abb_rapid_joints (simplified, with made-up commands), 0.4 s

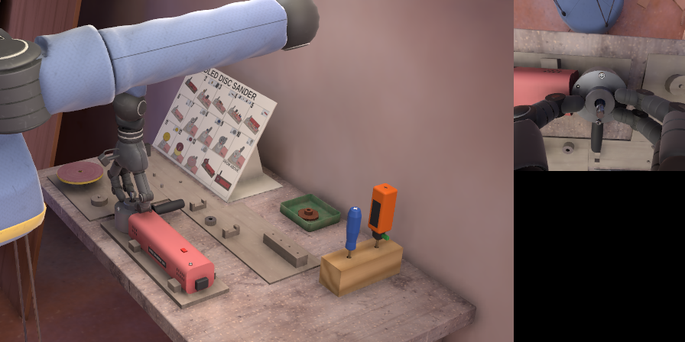R joints 97 15 -116 126 -66 -9 118, 507 21 73, 1 0 -100, 17 98 0, 41, tips 0 -33 158, 15 30 160, -15 30 160. Torso joints 780. Base. Camera -508 -1361 1026, 65 62 -45, 71 -71 5
MoveAbsJ [96.8,15.0,-116.2,126.0,-66.4,-9.3,117.7], v10, fine, tool0;
g_MoveTo 40.6;
Set_thumb [0.0,-32.7,158.4];
Set_index [15.2,30.3,159.9];
Set_middle [-15.2,30.5,160.3];
Set_torso [779.6];
Set_base [0.0,0.0,0.0];

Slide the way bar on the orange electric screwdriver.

MoveAbsJ [99.4,15.4,-114.6,127.5,-67.1,-6.5,119.0], v80, fine, tool0;
g_MoveTo 40.9;
Set_thumb [0.0,-32.9,158.4];
Set_index [15.2,30.4,159.8];
Set_middle [-15.2,30.6,160.2];
